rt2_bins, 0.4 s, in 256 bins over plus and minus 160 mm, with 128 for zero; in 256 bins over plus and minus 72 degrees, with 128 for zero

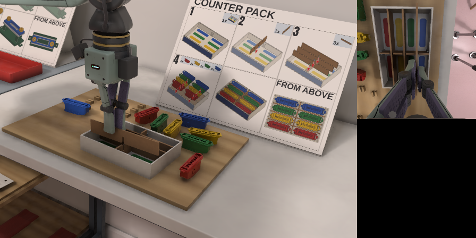R 608 -110 894, 0 -4 -100, -100 9 0, 2. Camera 44 -477 1236, 83 34 -43, 42 -90 10

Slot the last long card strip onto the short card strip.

0 128 127 116 130 128 128 255
